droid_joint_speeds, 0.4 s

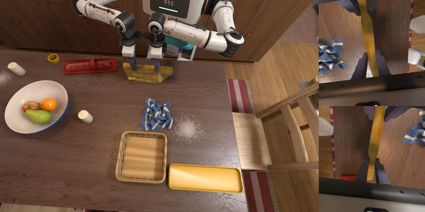R joints 96 27 -83 100 97 -99 -33, 436 -87 117, 0 0 -100, 96 29 0, 19. L joints 95 19 -81 102 97 -99 10, 399 31 118, 0 0 -100, -96 -29 0, 25. Torso joints 232. Base. Camera 897 215 754, -41 -13 -90, -34 94 2

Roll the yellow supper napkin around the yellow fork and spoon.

[-0.09, -0.13, -0.06, -0.30, -0.13, 0.08, -0.19, 0.87, -0.10, 0.03, -0.07, -0.19, -0.14, 0.06, -0.24, 0.83, 0.000, 0.000, 0.000, 0.000]
